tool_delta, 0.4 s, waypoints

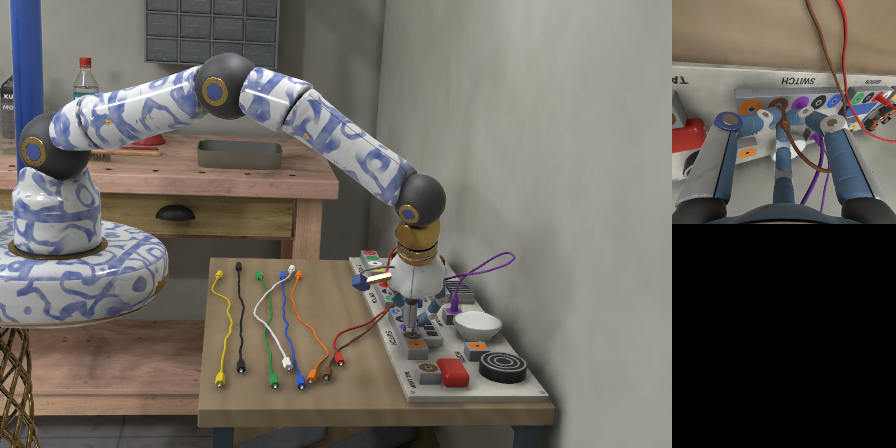R 157 504 1238, 8 90 42, 20 -43 88, 5, tips 0 -12 143, 7 7 144, -9 4 145. Base. Camera 562, 2 27 96, 100 -6 0

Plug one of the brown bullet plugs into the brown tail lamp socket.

R500497506499500500521t500525483i470482472m531483472 B500500500
